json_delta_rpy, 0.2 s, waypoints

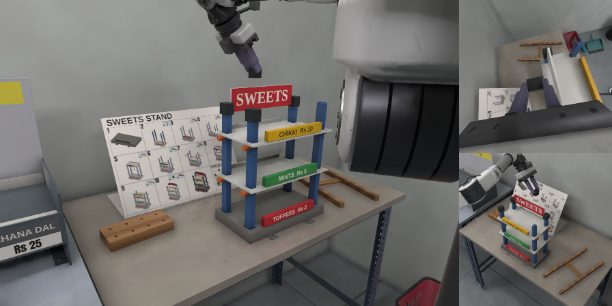R 807 -293 415, 0 -61 -79, -100 1 0, 29. Base. Camera 104 289 457, 77 -56 -31, -58 -81 1

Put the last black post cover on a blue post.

{"arm": {"position": {"x": -40.2, "y": -42.1, "z": 9.2}, "rotation": {"roll": 0.1, "pitch": 0.1, "yaw": -0.2}, "grip": 0.18}, "base": {"forward": 0.1, "left": 0.0, "turn_left": 0.0}}
